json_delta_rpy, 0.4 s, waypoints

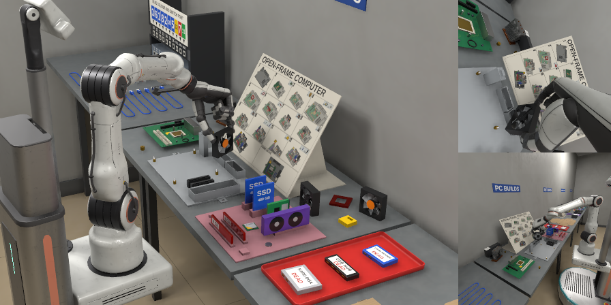R 545 193 951, 15 -44 -89, 96 29 2, 49, tips 21 19 177, 21 114 178, 9 64 89, -14 61 80, -31 59 72. Base. Camera -632 -1629 1888, 50 76 -42, 83 -55 0

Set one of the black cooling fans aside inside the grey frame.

{"arm": {"position": {"x": -86.2, "y": -93.3, "z": -17.9}, "rotation": {"roll": -1.1, "pitch": 0.7, "yaw": -18.9}, "grip": 0.25, "thumb": {"thumb_x": 1.0, "thumb_y": 26.7, "thumb_z": -3.9}, "index": {"index_x": 2.2, "index_y": -25.7, "index_z": -3.8}, "middle": {"middle_x": 0.0, "middle_y": -0.5, "middle_z": 0.3}, "ring": {"ring_x": -0.4, "ring_y": -0.3, "ring_z": 0.0}, "little": {"little_x": 0.6, "little_y": -0.2, "little_z": 0.6}}}
